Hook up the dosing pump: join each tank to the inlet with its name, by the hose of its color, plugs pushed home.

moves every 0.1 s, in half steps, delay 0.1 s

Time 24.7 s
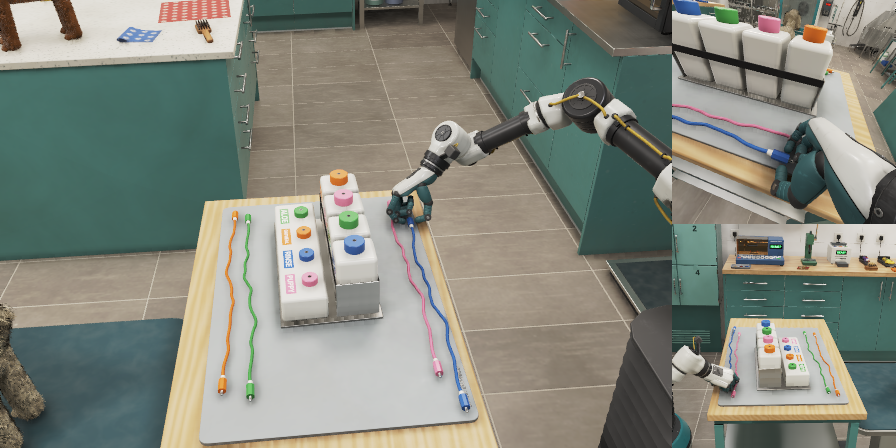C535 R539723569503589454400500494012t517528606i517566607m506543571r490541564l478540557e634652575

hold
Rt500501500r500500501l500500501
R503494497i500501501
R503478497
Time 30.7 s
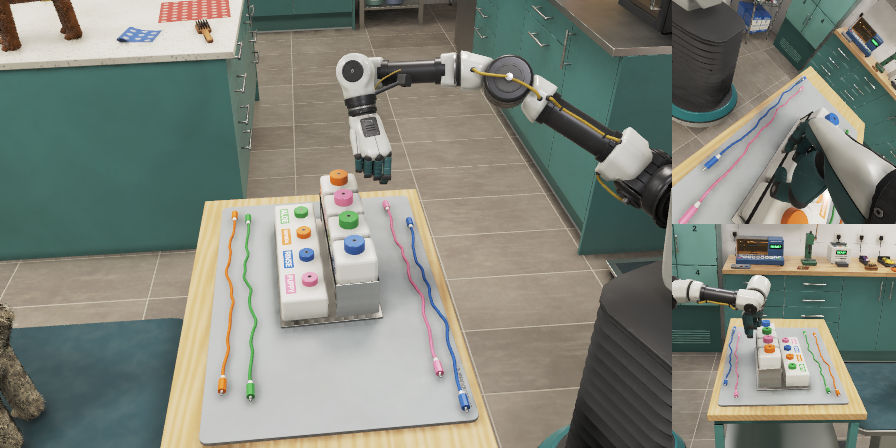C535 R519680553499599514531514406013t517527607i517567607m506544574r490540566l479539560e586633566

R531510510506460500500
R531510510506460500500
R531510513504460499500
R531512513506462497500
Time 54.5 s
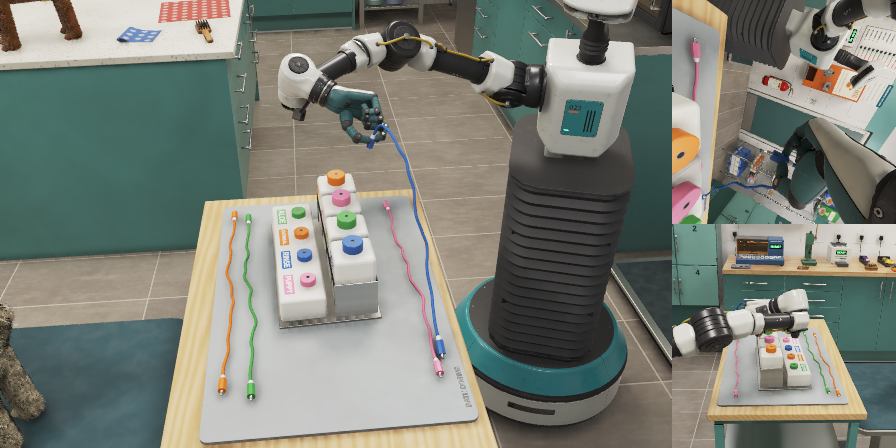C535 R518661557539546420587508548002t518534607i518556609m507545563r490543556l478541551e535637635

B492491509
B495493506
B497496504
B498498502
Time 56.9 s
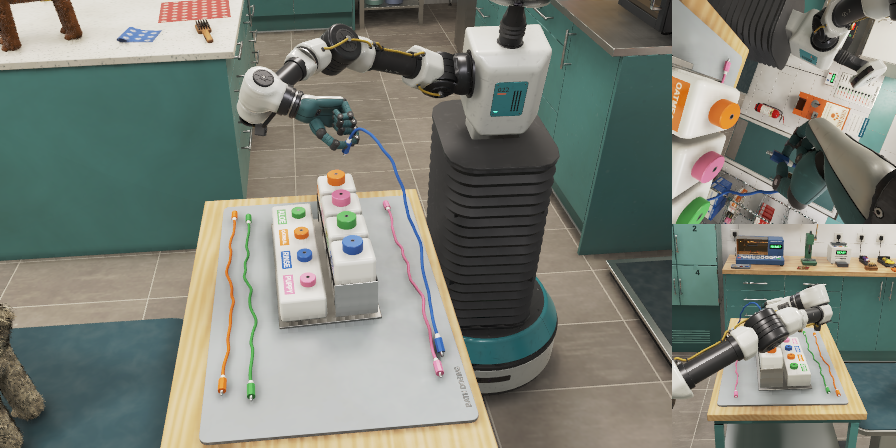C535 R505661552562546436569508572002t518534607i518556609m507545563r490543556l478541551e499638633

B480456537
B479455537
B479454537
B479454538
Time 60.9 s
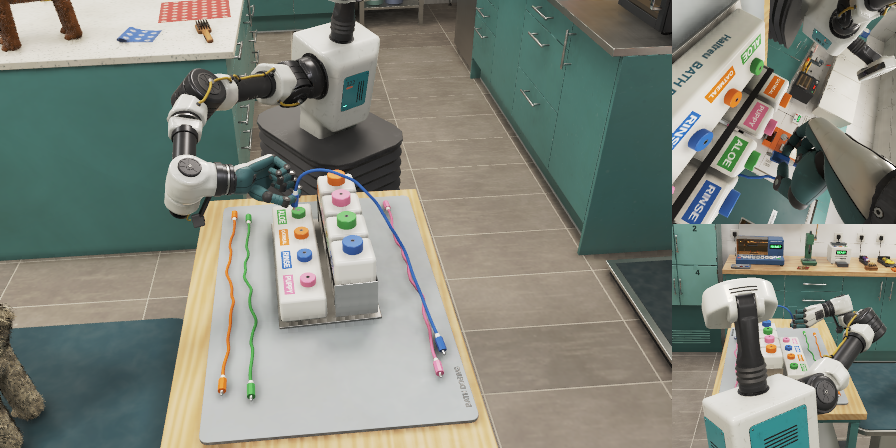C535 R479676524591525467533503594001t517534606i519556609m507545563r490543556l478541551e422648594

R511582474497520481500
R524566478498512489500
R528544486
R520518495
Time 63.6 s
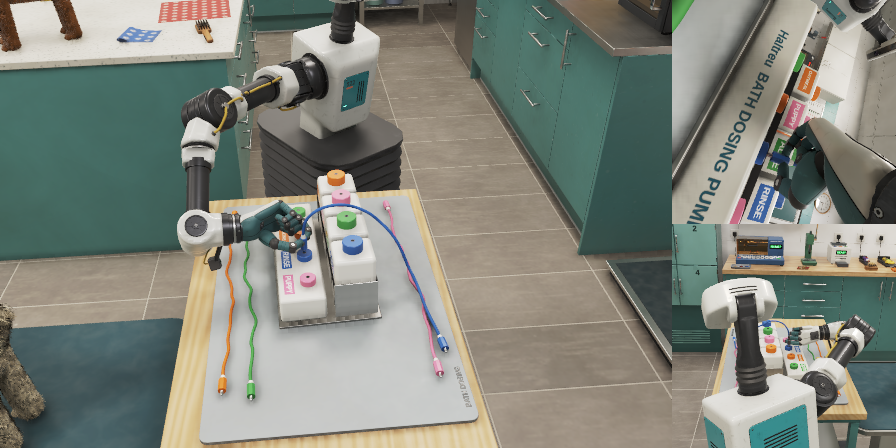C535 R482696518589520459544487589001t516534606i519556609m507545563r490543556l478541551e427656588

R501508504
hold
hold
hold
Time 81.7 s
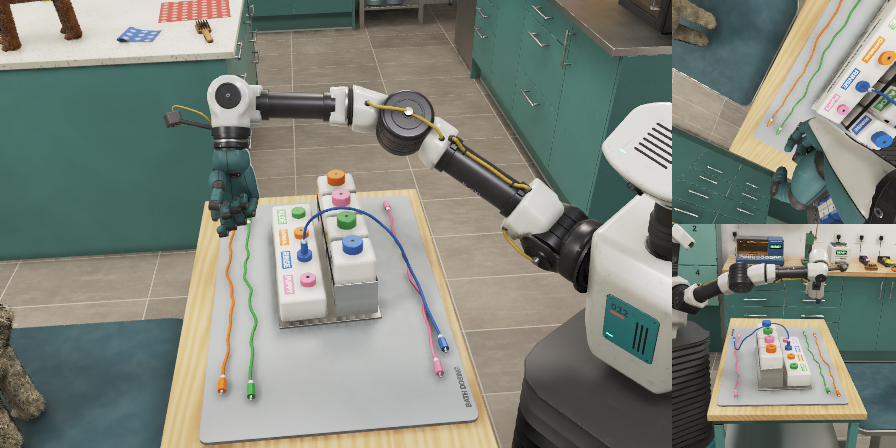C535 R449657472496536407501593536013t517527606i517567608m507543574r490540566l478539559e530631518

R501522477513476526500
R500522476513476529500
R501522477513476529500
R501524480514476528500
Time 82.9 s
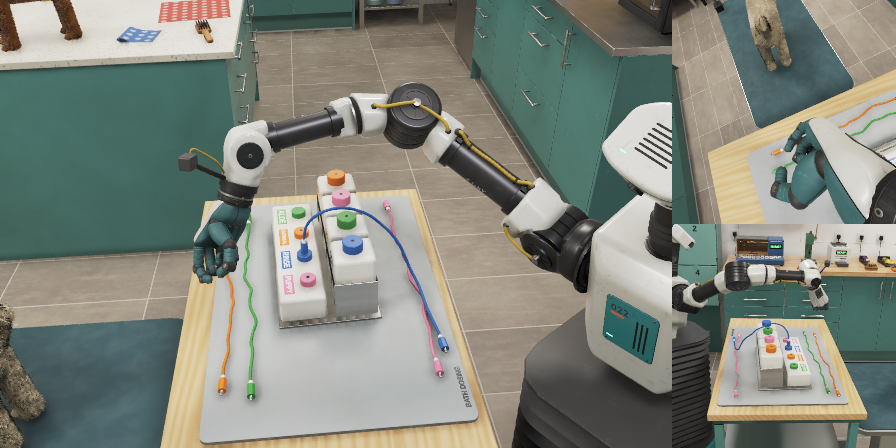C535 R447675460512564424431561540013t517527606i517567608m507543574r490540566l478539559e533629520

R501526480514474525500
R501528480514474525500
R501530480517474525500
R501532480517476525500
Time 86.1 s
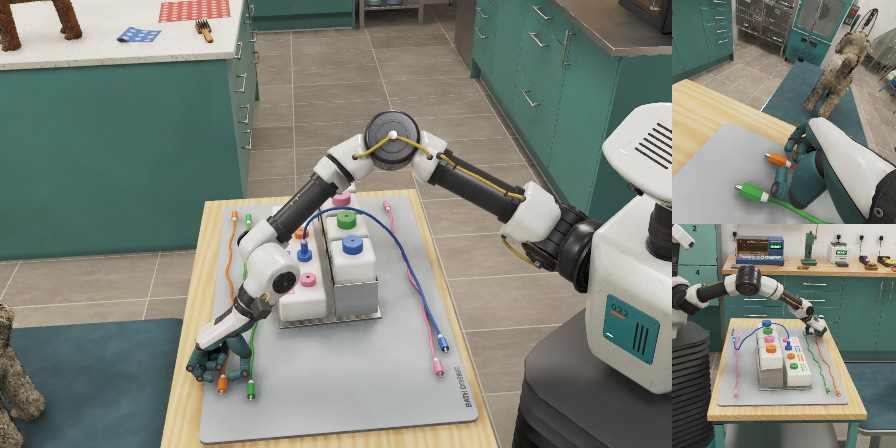C535 R446721448502595467400500493013t517527606i517567608m507543574r490540566l478539559e524636509

R504504499501500501500
hold
R506500497
Rt501500500
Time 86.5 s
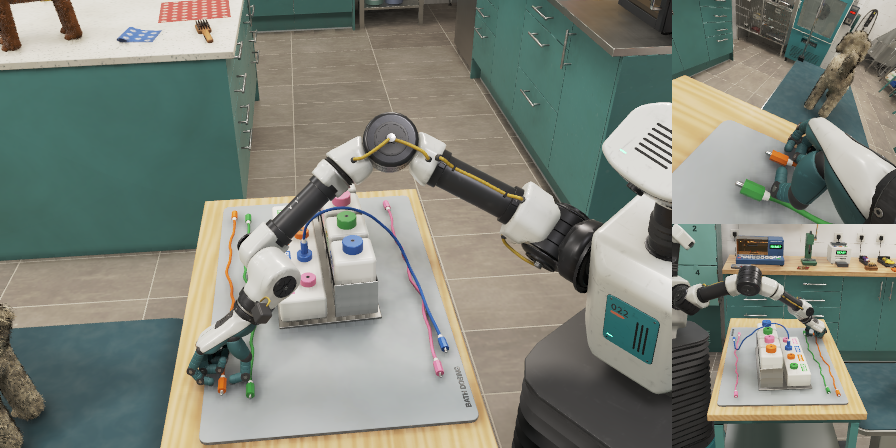C535 R446722448502595468400500493013t517527606i517567608m507543574r490540566l478539559e523636508

R504500499t501505500i501495500
hold
Ri501495500
Ri500495500
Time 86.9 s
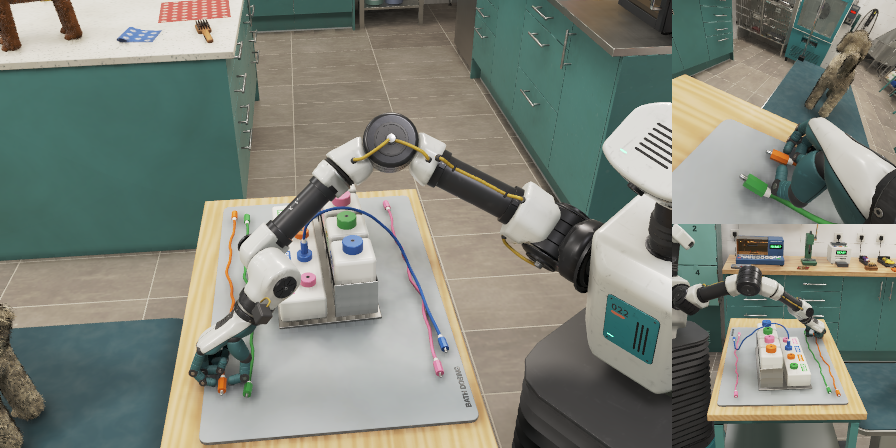C535 R446723448502595468400500493007t517530606i518563608m507543574r490540566l478539559e523636508

Ri500495500
Rt500502500i500495500
Rt501503499i501496498
Rt502513493i503487492m500500498r500500498l501500498
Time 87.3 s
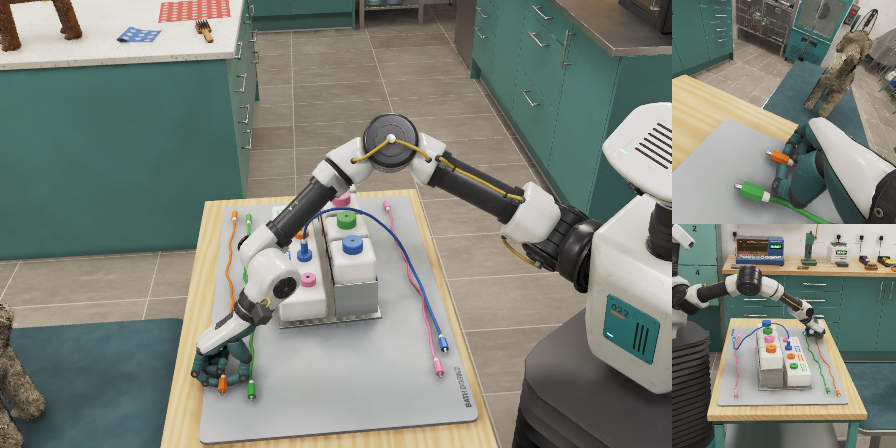C535 R446723448502595468400500493004t518532607i518558608m507543574r490540566l478539559e523636508

Rt503522487i505480485m500500497r500500497
Rt502519489i504483488m500500497r500500497l501500497
Rt501516492i502485491m500500497r500500497
Rt500511496i502489495m500500497r500500497l501500498
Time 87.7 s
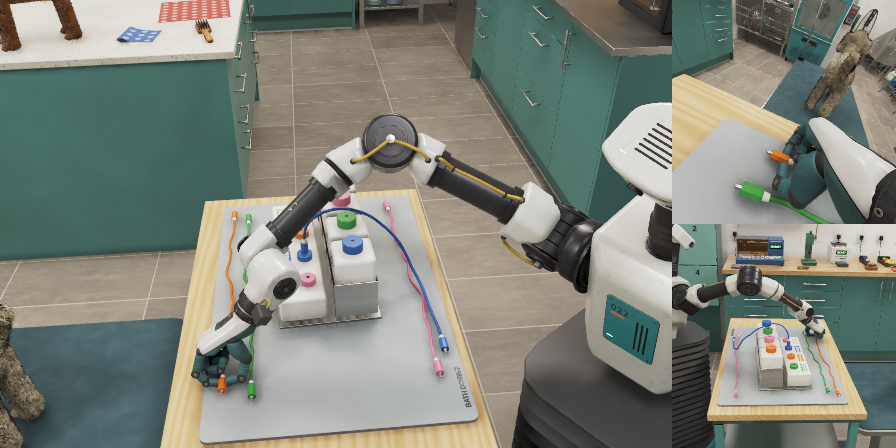C535 R446723448502595468400500493001t518534605i519557607m507543571r490540563l479539557e523636508

Rt501511495i502488494m500500497r500500497l501500498
Rm500500497r500500497l500500498
hold
Rm500500497r500501497l500500498
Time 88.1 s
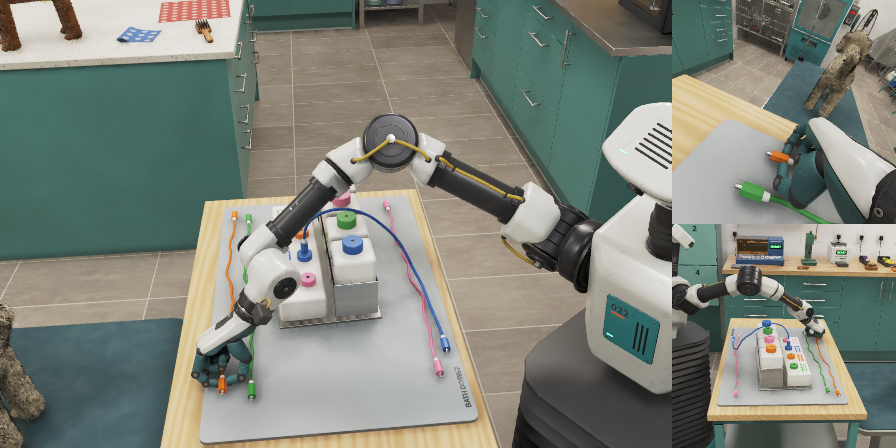C535 R446723448502595468400499493001t518534606i519557608m507543567r490540559l479540554e523636508

hold
hold
Rm500501498r500501499l500501499
hold
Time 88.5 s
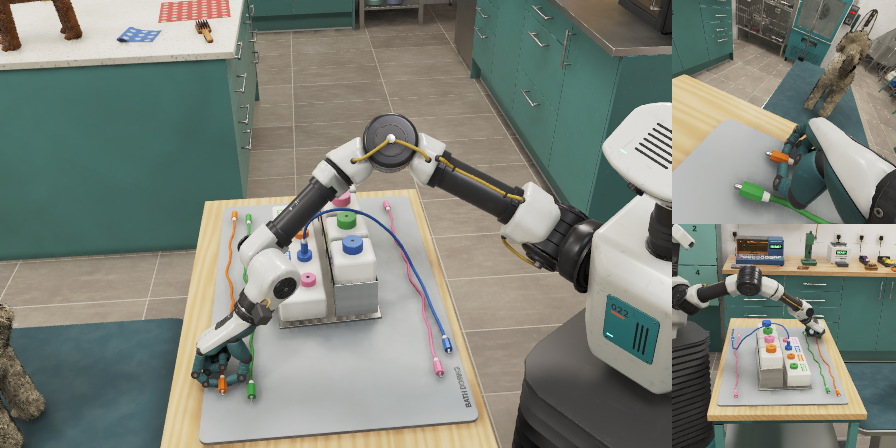C535 R446723448502595468400499493001t518534606i519557608m507543565r490541557l479540552e523636508

hold
Rm500501499r499501499l500501499
hold
hold
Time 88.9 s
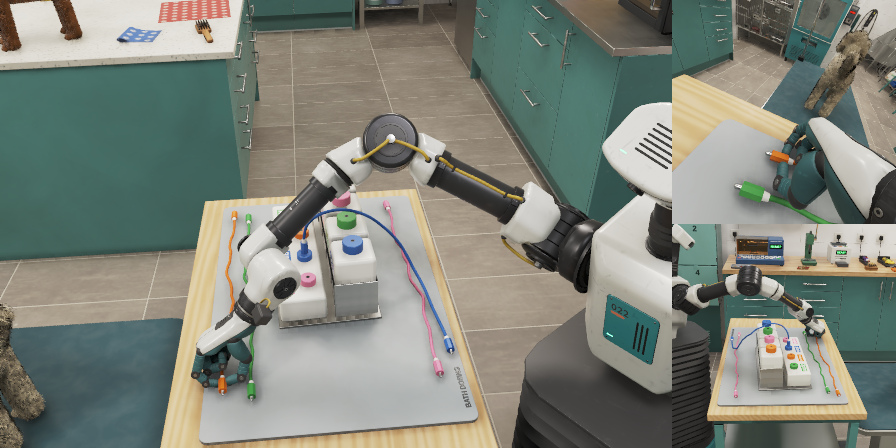C535 R446723448502595468400499493002t518534606i519557608m507545563r490542556l478541551e523636508

hold
hold
hold
hold
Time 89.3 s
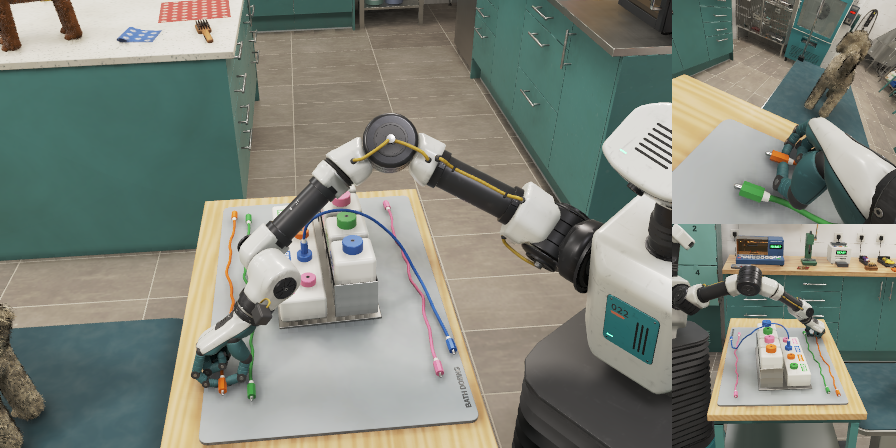C535 R446723448502595468400499493002t518534606i519558608m507545562r490542556l478541551e523636508

hold
hold
hold
hold
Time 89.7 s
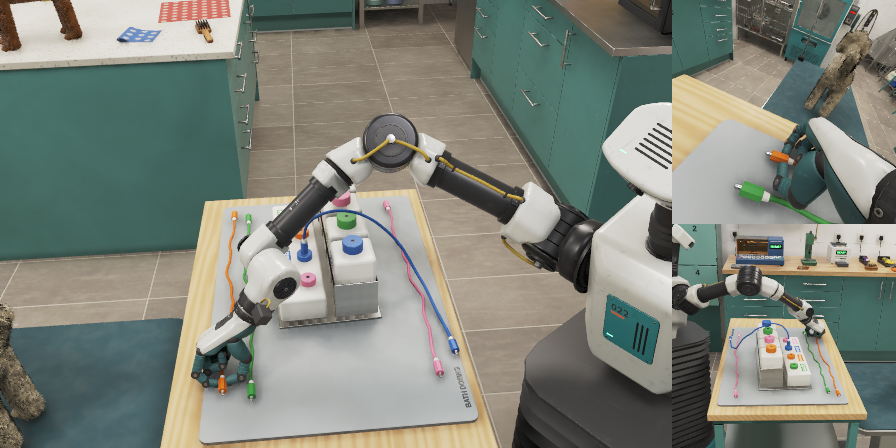C535 R446723448502595468400499493002t518534606i519558608m507545562r490542556l478541551e523636508

hold
hold
hold
hold
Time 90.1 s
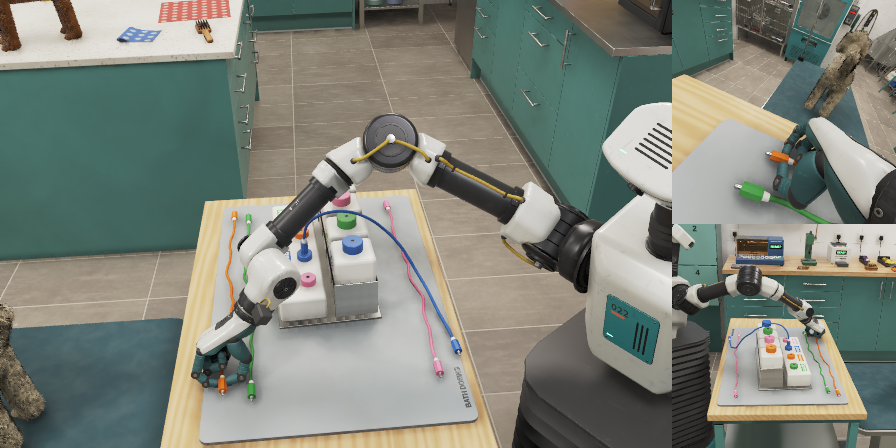C535 R446723448502595468400499493002t518534606i519558608m507545562r490542556l478541551e523636508

hold
hold
hold
hold
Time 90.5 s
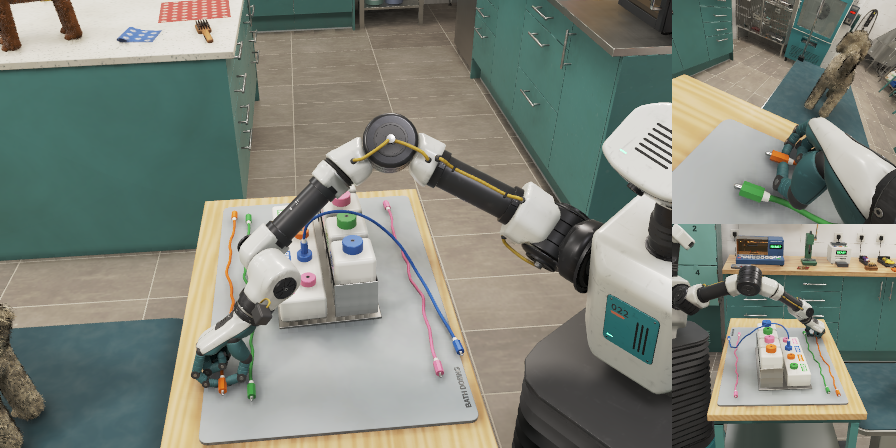C535 R446723448502595468400499493002t518534606i519558608m507545562r490542556l478541551e523636508

hold
hold
R504476499
R504450502t503511495r500501500
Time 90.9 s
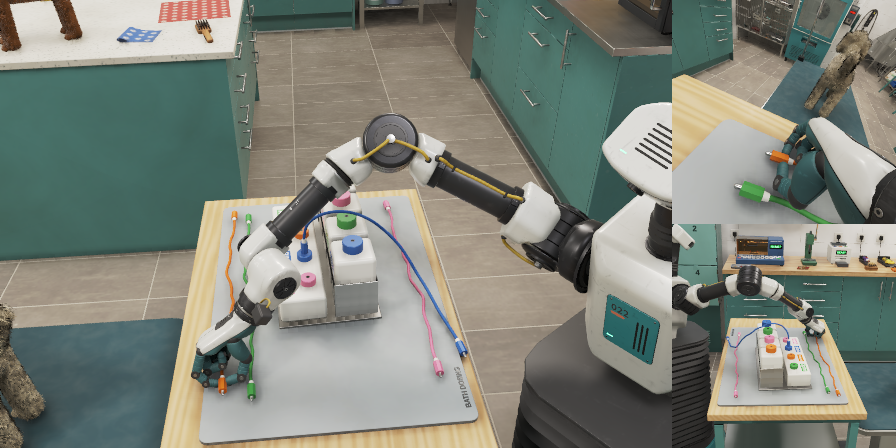C535 R446723448502595468400500493002t518534606i519558608m507545562r490542556l478541551e523636508

R505422509503502497500
R510408520510506493500
R513406535519512488500
R515412549526516484500t502513494i502486492
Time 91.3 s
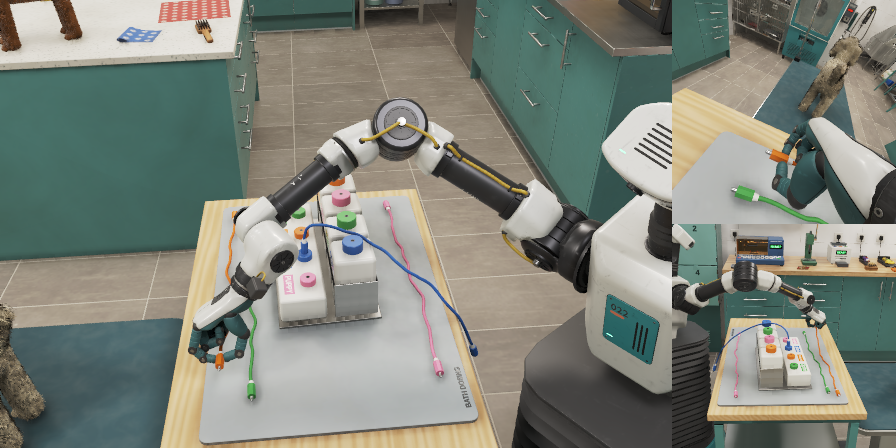C535 R446707451504596472400503496002t519534606i519557608m507545562r490543556l478541551e527631511

R514426557531518483500t502515492i503484490
R515440562531518483500t502518490i504482488
R517452563532520482500t502520487i505480486
R517458563533520483500t502523486i505479484
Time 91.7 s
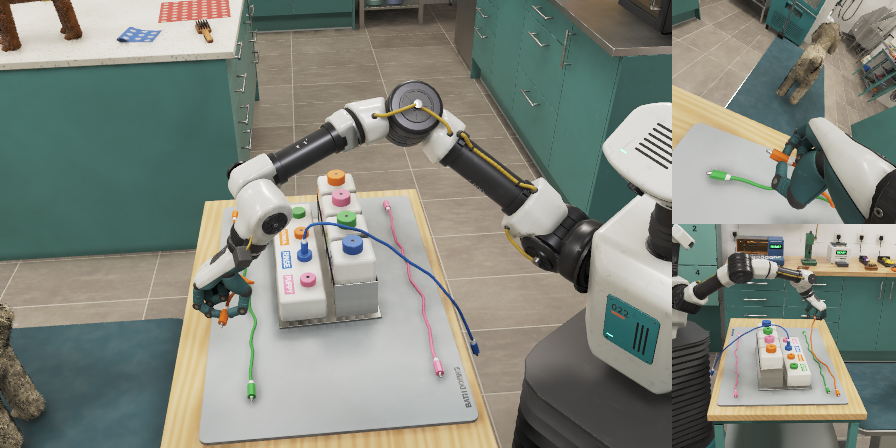C535 R449694464513599491402514511002t519534606i518557608m507545562r490543556l478541551e531623510

R518462562533518483500t503525484i506477482
R518468562532518485500
R518472565533518483500
R518474565533518483500t502524485
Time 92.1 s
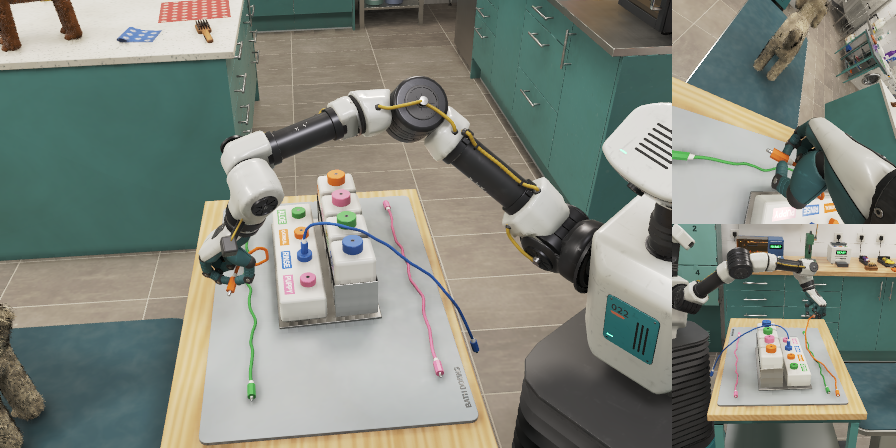C535 R452687478524597511406520528001t520535605i518557608m507545562r490543556l478541551e532620507

R520476563533518483500
R520480563535518485500
R521484565533516483500
R521484565533516483500
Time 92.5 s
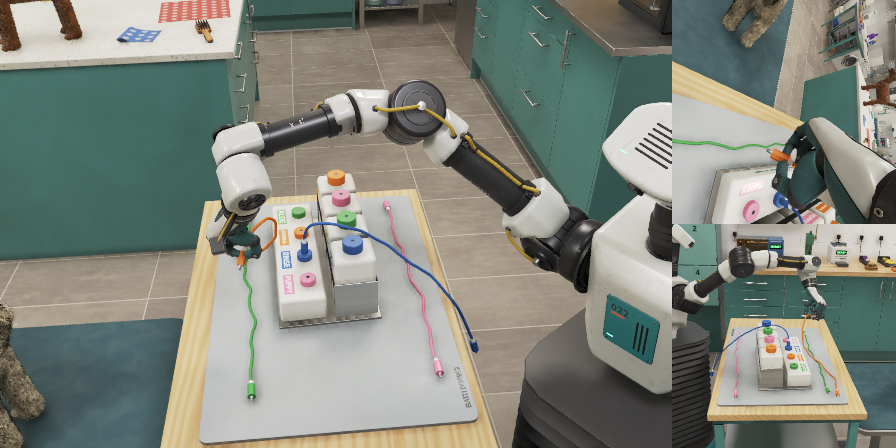C535 R456683492537588529413522545001t519535605i518557608m507545562r490543556l478541551e531620503

R522486563533516483500
R521488562533516483500
R522492563533516483500
R524494562533516483500
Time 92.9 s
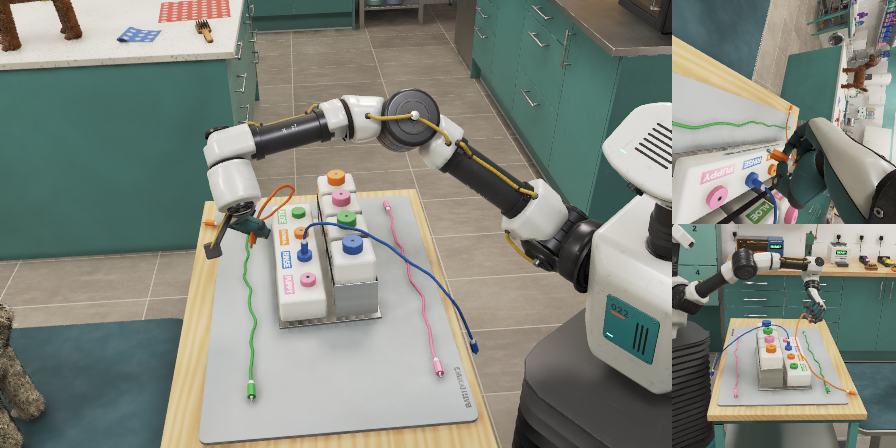C535 R461680506551575542422519560001t519535605i518557608m507545562r490543556l478541551e529622500

R525496561532516482500
R527500562532516482500
R528504561532514482500
R530508562533514480500
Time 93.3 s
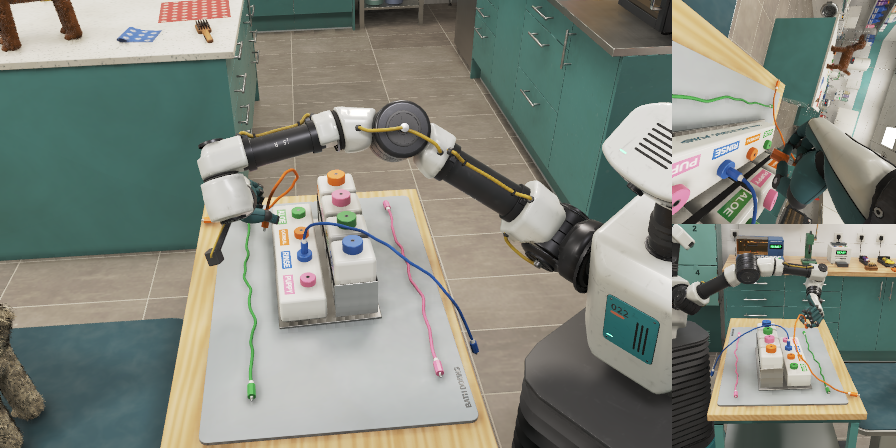C535 R466680519565557551432513572001t519535605i518557608m507545562r490543556l478541551e525626499

R534514561533514480500t502522486i505478483
R538522560532514482500t501518490i504481487r500501499l500501499
R545536559528512483500t502520488i505479485
R550548555525510486500t501517491i504482488m500500499
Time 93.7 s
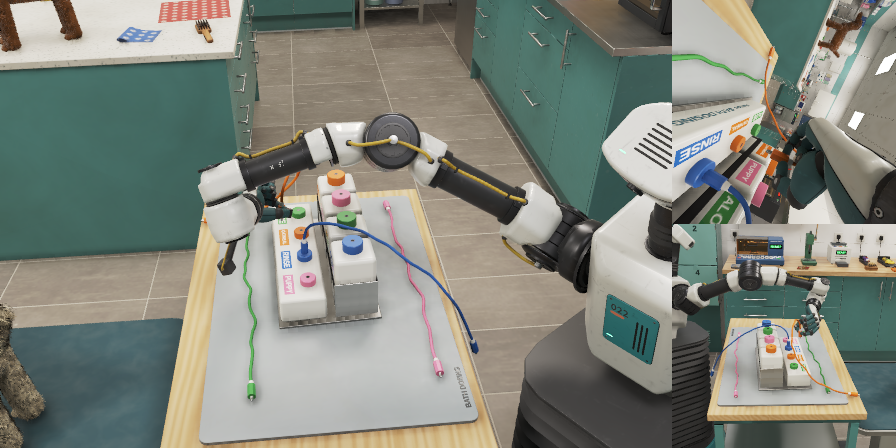C535 R472683532576535554441504581002t519535606i519557608m507545562r490543555l478542550e522633502

R545550540516506491500t501512494i503486491
R533540524t501510495i503488493
R519520509
R510504502m500500501
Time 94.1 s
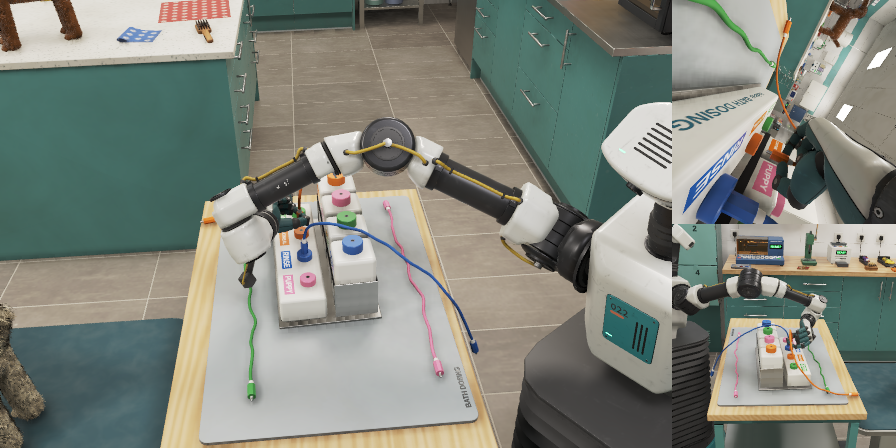C535 R480693540580526554444500583002t519534606i518557608m507545562r490544555l478542550e522638509

hold
hold
hold
hold
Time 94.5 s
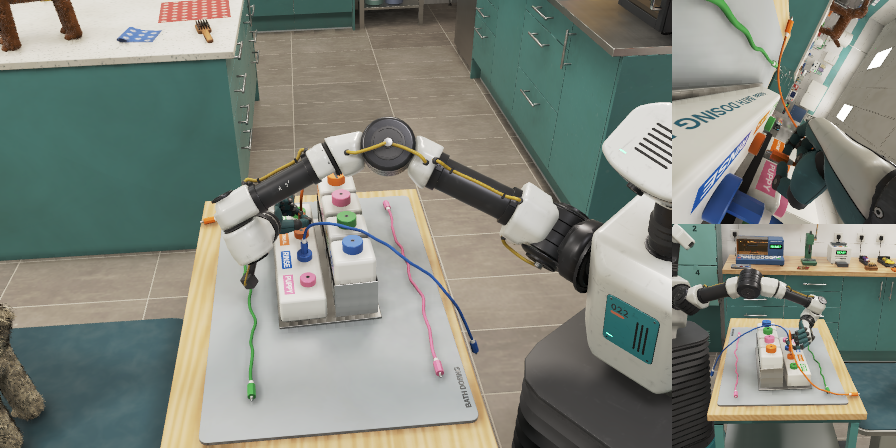C535 R480693540580526554444500583002t519534606i518557608m507545562r490544555l478542550e522639510

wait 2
R501500501499500501500
R497502503
R499506501
R501506499
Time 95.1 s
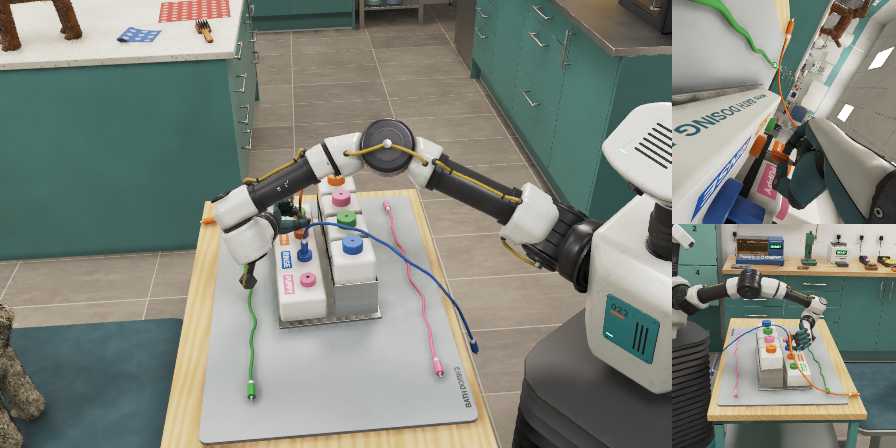C535 R480694540580526554444500583002t519534606i518557608m507545562r490544555l478542550e522639509

R503506500
R503506500
R504506499
R504506499t501512494i503486491r500500501l501499501
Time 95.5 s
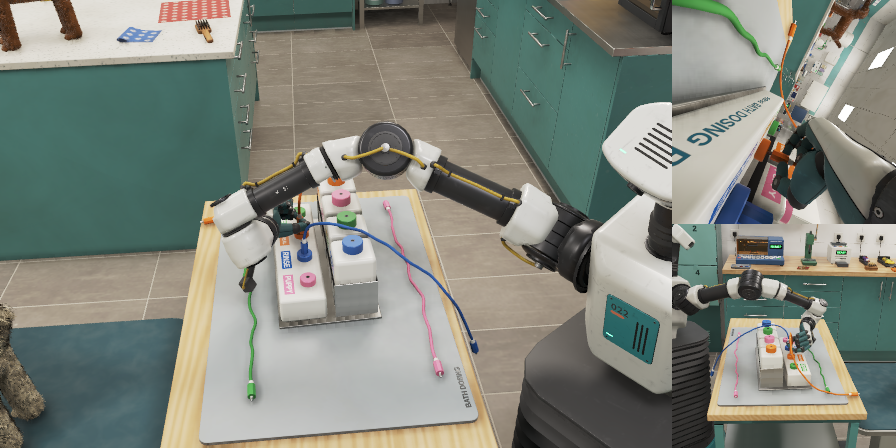C535 R479696540580527554444500583002t518534606i518557608m507545562r490544555l478542550e521640508

Rt501515492i504484489
Rt502517490i504482487
Rt503520489i505480486
Rt503522487i505478484
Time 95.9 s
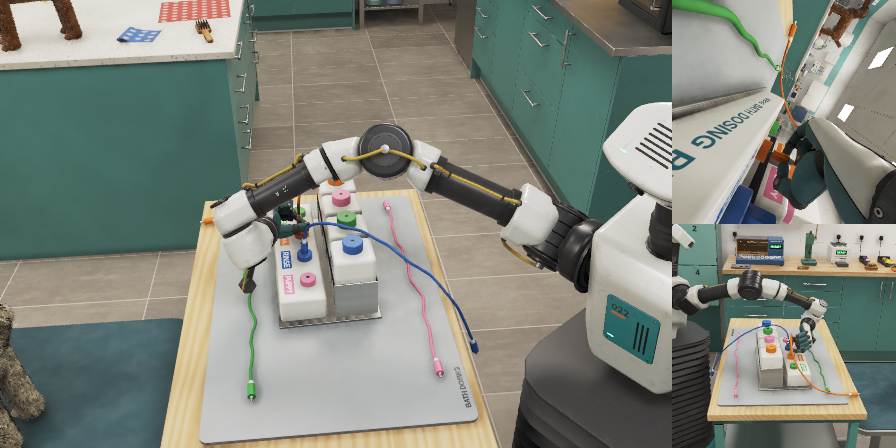C535 R479697540580527554444500583002t517534605i518557608m507545562r490543556l478541551e521641508

Rt504524485i506476481
hold
hold
R506502500
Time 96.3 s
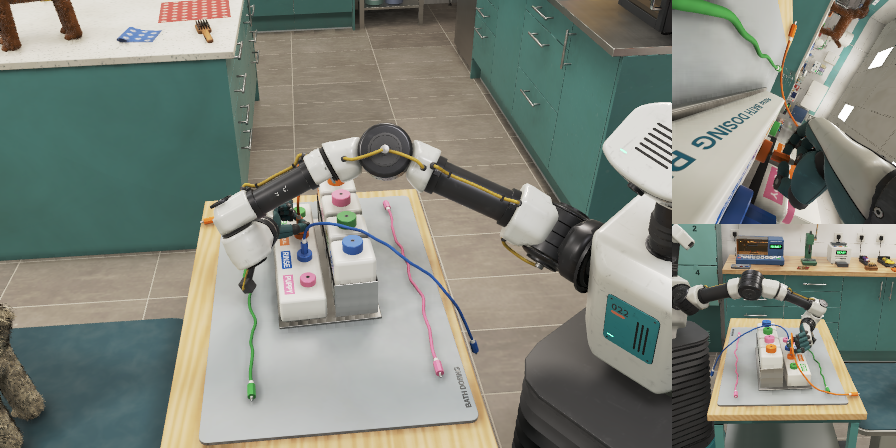C535 R479697540580527554444500583001t517535605i518557607m507545562r490544556l478541551e521641508

R506506500
R507508499
R507508499
R507510499
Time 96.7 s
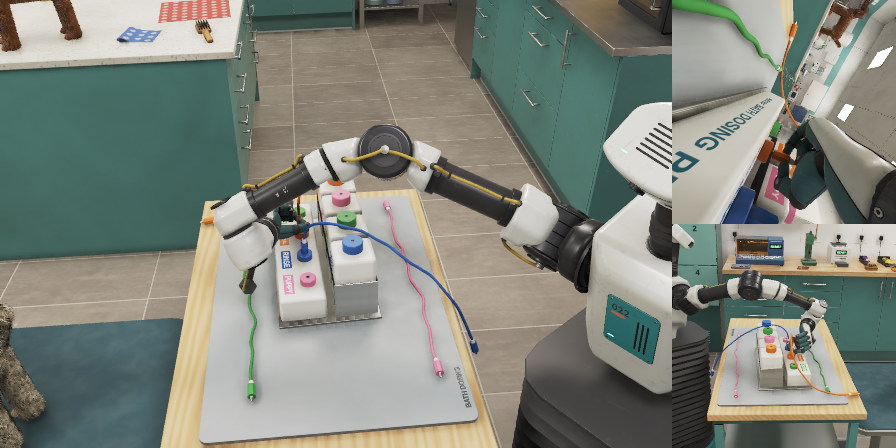C535 R480697540580527554444499583001t517535605i518558607m507545562r490544556l478541551e521641508

R507512499
R507514499
R507514499
R507512499
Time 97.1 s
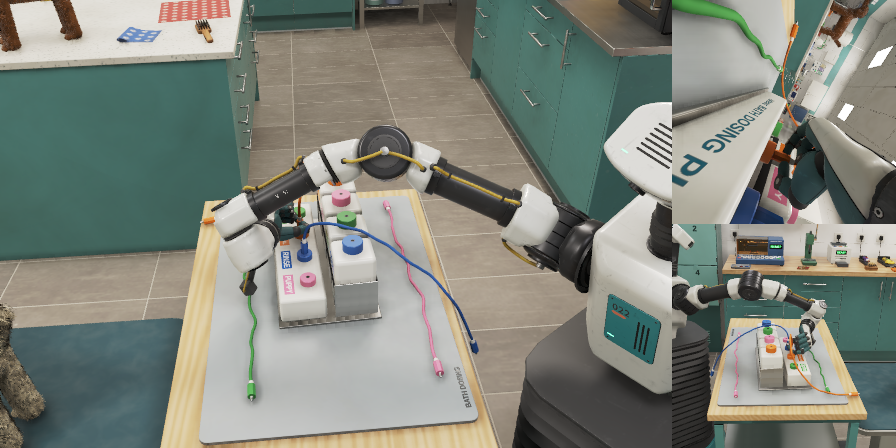C535 R480698540580527554444499583001t517535605i518558607m507545562r490544556l478541551e520641508

R507512499
hold
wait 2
R507508499
R507502499t503518489i504481487
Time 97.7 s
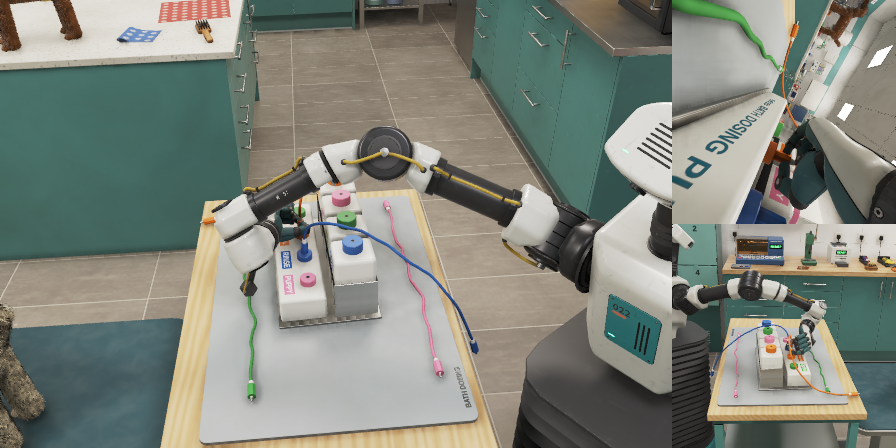C535 R480699540580527554444499583001t516535605i518558608m507545562r490544556l478541551e520642508

R507500499t501507497i501492497
R507498499t500499500i500501500
R507496499t500497500i500502500
R506496500t500495500i500503499
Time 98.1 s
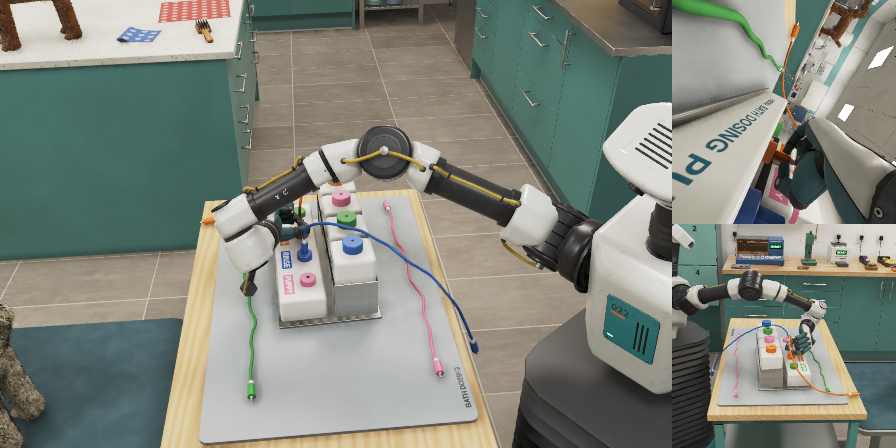C535 R480698540580527554444499583002t516535605i518560608m507545562r490544556l478541551e521641508

R504496499t500493501i499505499m500499505r500498503l500500503
R499494496t501494501i499507499m500498507r500499503l500499503
R486488488t501497501i499504500m500498507r500498506l501498506
R473484479t501500500m500500506r500499504
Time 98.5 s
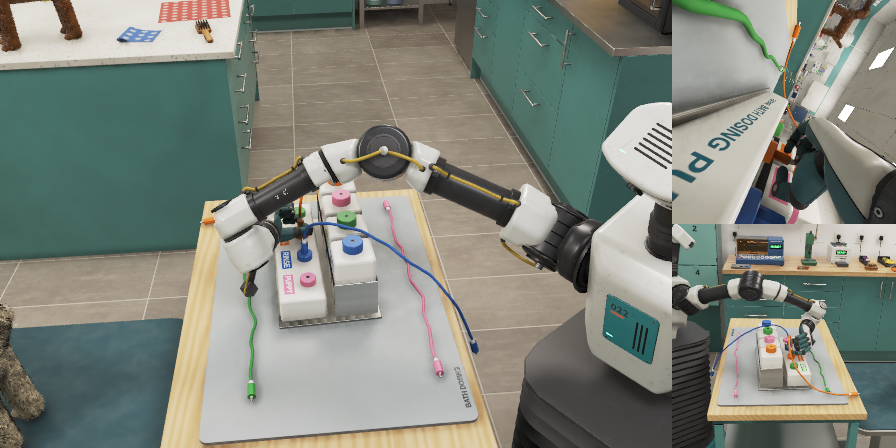C535 R480698540580527554444500583012t516527606i517565607m507544567r490542558l478541553e520641508

R459480470m500501504r500500503l500500503
R452480465m500501503r500500502l500500502
R458482468r500500502
R471486477r500500502
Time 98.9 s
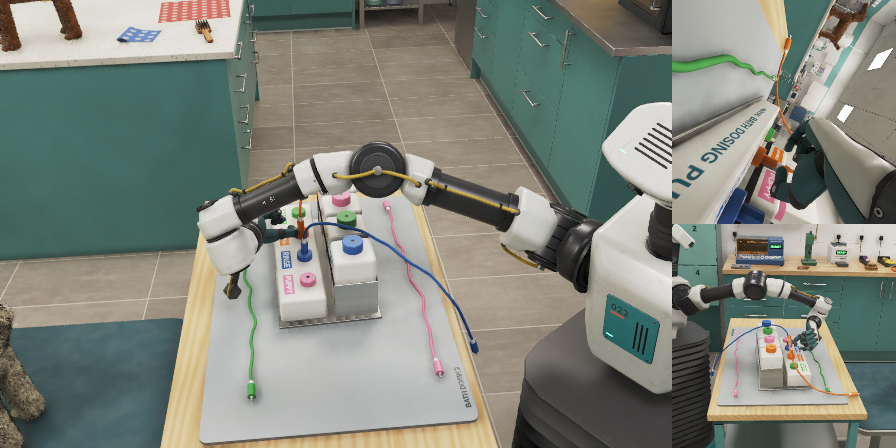C535 R471695534580526554444500583013t517527606i517567608m507544573r490541563l478540558e516644497

R486490488r500500502l501500501
Rr500499501
Rr500499501
hold
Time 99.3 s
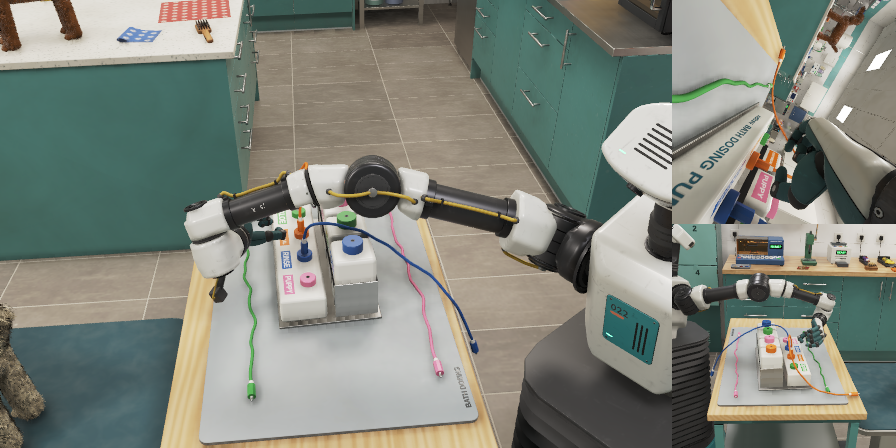C535 R467694531580526554444500583013t517527606i517567608m507544574r490541566l479539559e514647491

hold
R503494486491496505500
R501492469483494510500
R501488450475490514500
R501488442472488517500
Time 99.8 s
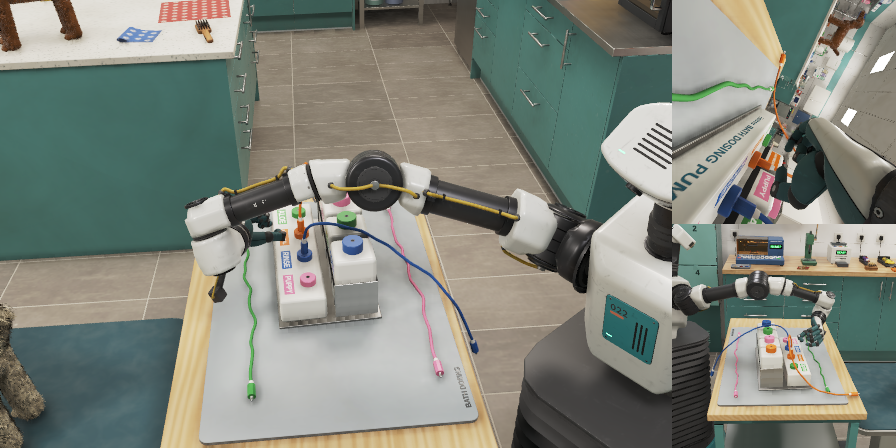C535 R466694528578532554442503581013t517527606i517567608m507544574r490540566l479539559e516644492

R500486438471486518500
R499488439469486517500
R499488439468486518500
R499490439468486518500
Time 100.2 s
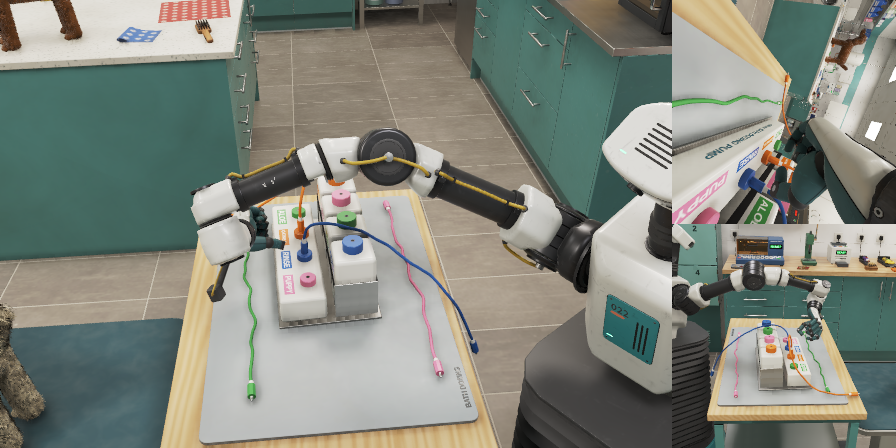C535 R465693516567552553433512574013t517527606i517567608m507544574r490540566l479539559e520633494

R500490438469486517500
R500490438469486517500
R499490439468484515500
R499490439467484517500
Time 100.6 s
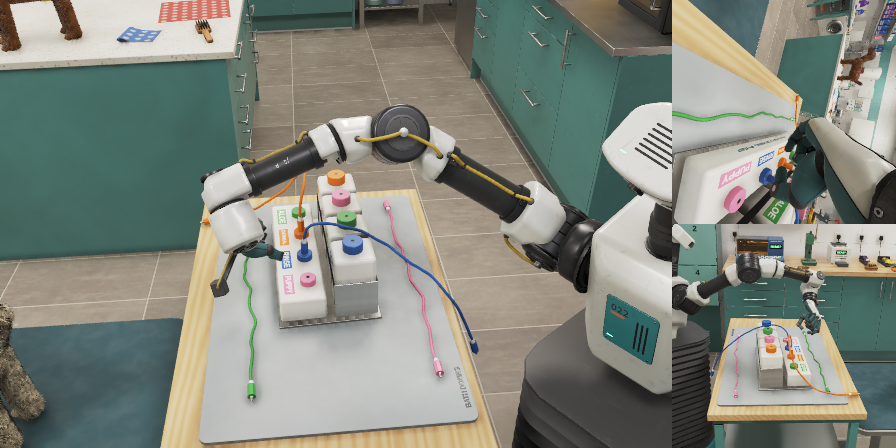C535 R464692503555570545424519563013t517527606i517567608m507544574r490540566l479539559e525625497

R499492439469484517500
R500494438469484517500
R499494436468482515500
R500494438468482515500
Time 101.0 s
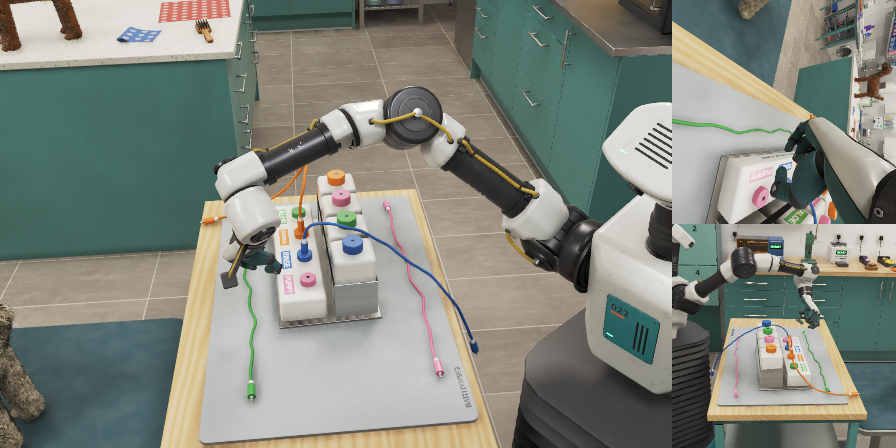C535 R463692489541585534415522548013t517527606i517567608m507544574r490540566l479539559e530620500

R500496438469482517500
R500498438471482516500
R499500439471480516500
R497502438471480516500
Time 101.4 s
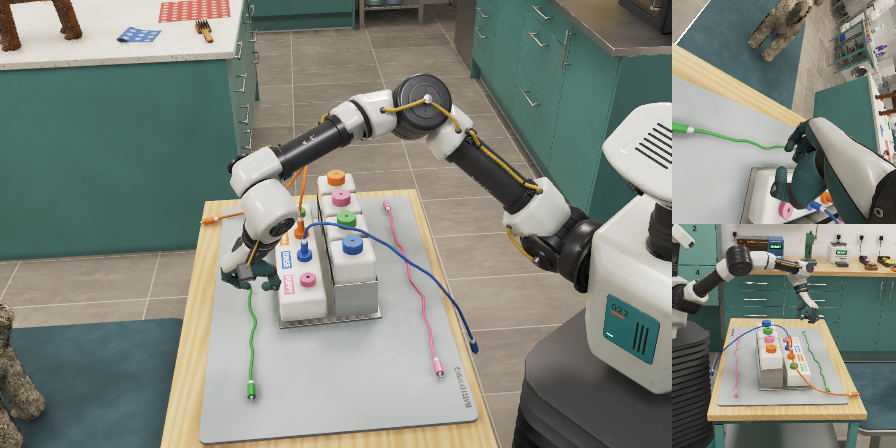C535 R462692476528594519407521532013t517527606i517567608m507544574r490540566l479539559e534617504

R499506439470480514500
R499510439470480514500
R499512442471478516500
R499518442472478517500
